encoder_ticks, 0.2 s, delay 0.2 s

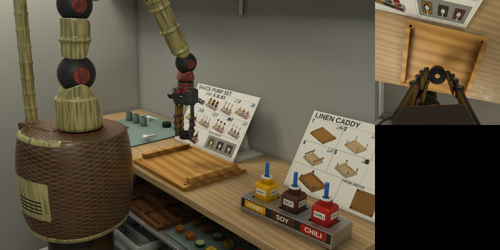R joints 25 2 42 108 2 28 -23, 420 -174 155, 0 2 -100, -7 -100 -2, 46. Torso joints 345. Base. Camera -938 -1148 664, 78 56 -28, 58 -82 0
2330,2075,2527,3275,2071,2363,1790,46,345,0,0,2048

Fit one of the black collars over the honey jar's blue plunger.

2477,2084,2504,3249,2045,2403,1596,39,345,0,0,2048
